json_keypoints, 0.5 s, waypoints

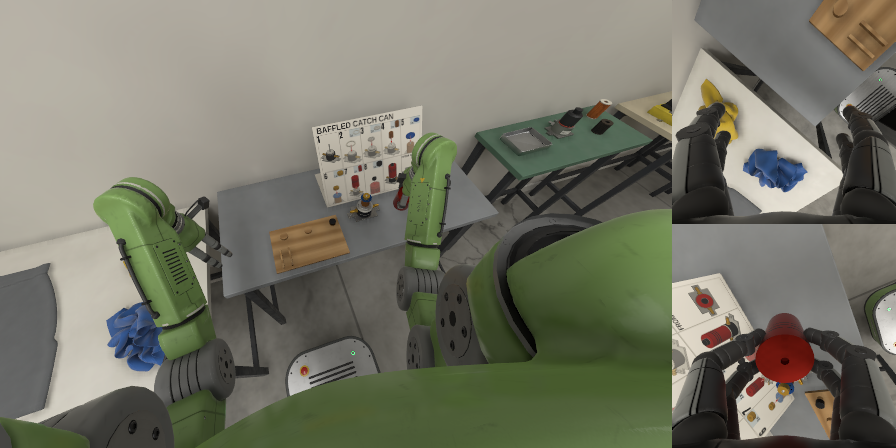R 497 -391 151, 27 -13 -95, -85 42 -31, 41, tips 19 -27 146, 18 29 146, -18 30 146, -18 -28 146. L 483 235 196, 26 3 -97, -76 -61 -22, 126, tips 18 74 147, 18 -74 147, -18 -74 147, -18 74 147. Base. Head -17 57. Camera 99 -21 746, 51 -16 -84, -30 -95 0
{"right": {"points": [463.5, -374.7, 265.5, 522.3, -403.5, 160.5, 470.7, -377.8, 142.0], "thumb": [19.0, -27.2, 145.8], "index": [18.4, 29.3, 145.9], "middle": [-18.4, 29.8, 146.0], "ring": [-18.4, -28.3, 145.7]}, "left": {"points": [452.2, 231.7, 312.2, 427.4, 190.1, 180.3, 538.5, 279.5, 212.2], "thumb": [18.4, 74.0, 146.6], "index": [18.4, -74.1, 146.5], "middle": [-18.4, -74.1, 146.5], "ring": [-18.4, 74.1, 146.5]}, "base": [0.0, 0.0, 0.000], "head": [-0.305, 1.003]}

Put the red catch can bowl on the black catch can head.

{"right": {"points": [489.9, -336.4, 297.6, 544.1, -335.6, 188.1, 506.7, -359.7, 178.9], "thumb": [18.5, -11.6, 140.7], "index": [18.4, 7.3, 139.4], "middle": [-18.4, 6.9, 139.0], "ring": [-18.4, -7.2, 139.1]}, "left": {"points": [452.3, 231.6, 312.2, 427.5, 190.0, 180.3, 538.6, 279.4, 212.1]}}
